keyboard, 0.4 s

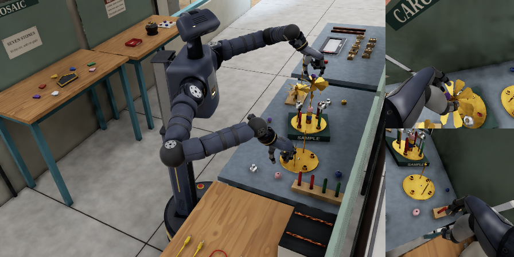R 249 918 1026, 0 100 0, 97 0 24, 37, tips 15 20 124, 24 71 126, 6 73 125, -10 40 66, -21 39 60. L 478 774 1429, -1 99 -15, -99 1 13, 26, tips 15 -18 125, 16 -75 126, 6 -44 74, -10 -40 66, -21 -39 60. Base. Camera 1103, -6 58 81, 99 11 0

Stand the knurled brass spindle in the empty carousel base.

R> x4 thumb 0 1 0 index 0 -1 0 ring 0 1 0 little 0 1 0 L> d18 f11 w98 k5 q4 x3 thumb 0 -1 0 index -1 0 0 middle 1 0 -1
